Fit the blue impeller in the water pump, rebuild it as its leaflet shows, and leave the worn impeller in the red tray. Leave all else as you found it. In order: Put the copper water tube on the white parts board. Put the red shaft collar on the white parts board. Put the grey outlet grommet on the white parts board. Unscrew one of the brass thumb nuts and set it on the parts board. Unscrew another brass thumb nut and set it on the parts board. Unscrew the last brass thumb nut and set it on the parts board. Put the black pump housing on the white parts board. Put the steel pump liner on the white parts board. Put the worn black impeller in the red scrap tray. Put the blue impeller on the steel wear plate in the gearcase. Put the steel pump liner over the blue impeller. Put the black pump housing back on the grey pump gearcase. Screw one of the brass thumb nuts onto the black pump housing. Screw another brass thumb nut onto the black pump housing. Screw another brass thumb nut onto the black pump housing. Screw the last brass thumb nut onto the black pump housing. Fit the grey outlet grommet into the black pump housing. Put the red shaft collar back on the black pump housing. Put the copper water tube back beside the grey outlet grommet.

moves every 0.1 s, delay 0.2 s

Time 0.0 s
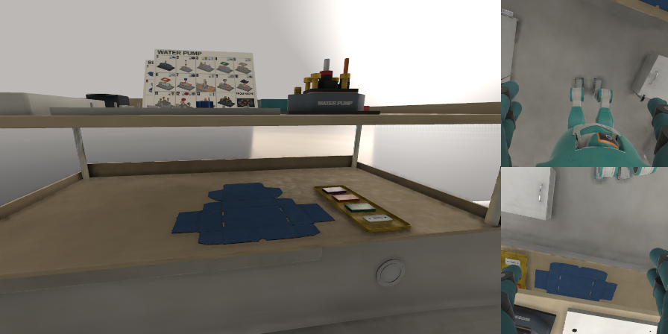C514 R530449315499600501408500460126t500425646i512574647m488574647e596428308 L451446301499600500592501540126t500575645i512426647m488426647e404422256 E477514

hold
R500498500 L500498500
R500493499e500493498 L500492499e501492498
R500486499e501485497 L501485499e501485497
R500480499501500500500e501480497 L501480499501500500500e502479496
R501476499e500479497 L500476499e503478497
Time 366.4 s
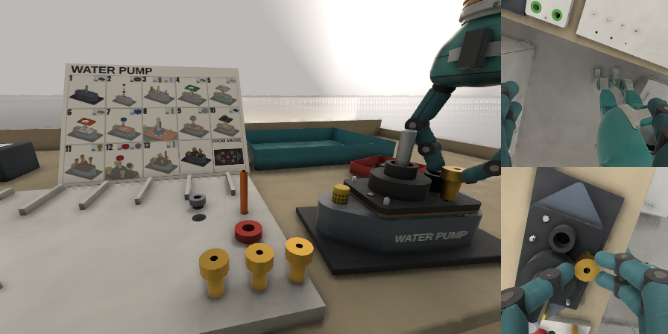C518 R559517309500600500547500412020t500482645i512519646m488519646e624441277 L410448244500600499588501548126t500575645i512426647m488426647e389423181 E471518

R500500500500503500500t500505498i500495498m500495498
R500500500500505500500t500506498i500494498m500495499
R500500500500516500500t500508497i500492498m500494498
R500500500500529500500t500510496m500493498
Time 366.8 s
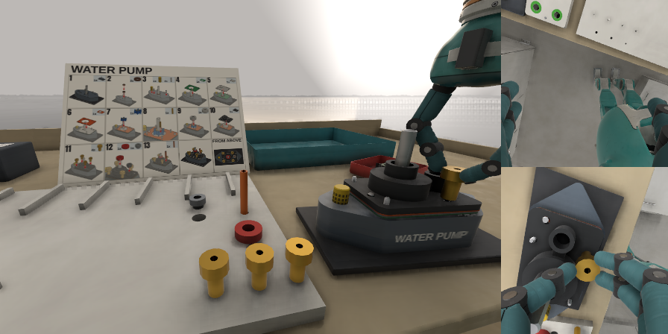C518 R559517309500600500544500410017t500483644i512518646m488518646e624441277 L410448244500600499588501548126t500575645i512426647m488426647e389423181 E471518

R501500500500543499500
R501500500500553499500i500491497m500493498
R501500500501557499500
R500500500501559500500t500512496i500490497m500492498e501501499
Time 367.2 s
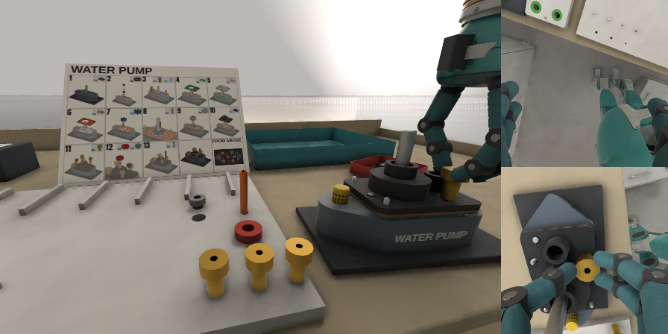C518 R559517309500600500494500400016t500484644i512517646m488517646e624441277 L410448244500600499588501548126t500575645i512426647m488426647e389423181 E471518

R500500500501559500500t500513495i500489496m500491497
R500500499500558500500t500515494i500488496m500490497
R500500499500559499500
R500500500500554499500i500487496m500489497
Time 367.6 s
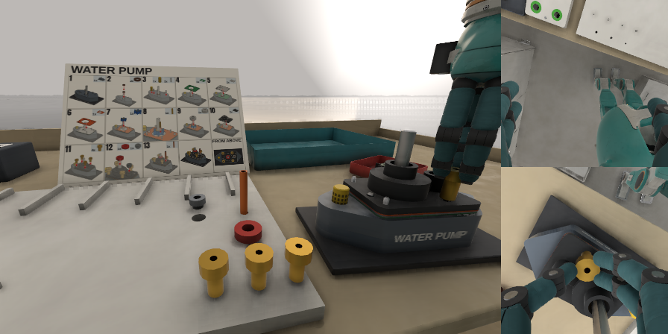C518 R560517309500600500419500442015t500484645i512517646m488517646e624441276 L410448244500600499588501548126t500575645i512426647m488426647e389423181 E471518

R500500500501534500500
R500500501501512500500
hold
hold
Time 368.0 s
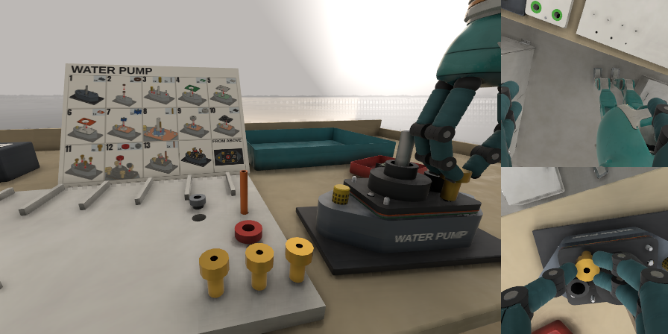C518 R560517309500600500400500501015t500484645i512516646m488516646e624440276 L410448244500600499588501548126t500575645i512426647m488426647e389423181 E471518

R500500501500499500500t500512495i500491497m500493497
R500500501500495500500t500504499i500497499m500497499
R500500501500482500500t500499500i500501500m500501500
R500500501500468500500t500498500i500502500m500502500
R500501501499455500500t500498500i500502500m500503500
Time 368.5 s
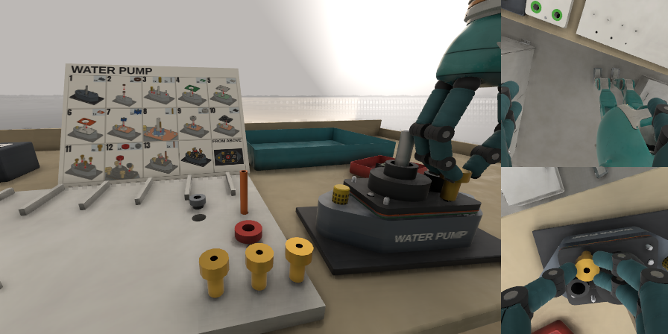C518 R560517309500600500400500499016t500483645i512517646m488516646e624440276 L410448244500600499588501548126t500575645i512426647m488426647e389423181 E471518

R499501501499446500500
R499500501500443500500
R499499501500442501500
R499500500499441501500
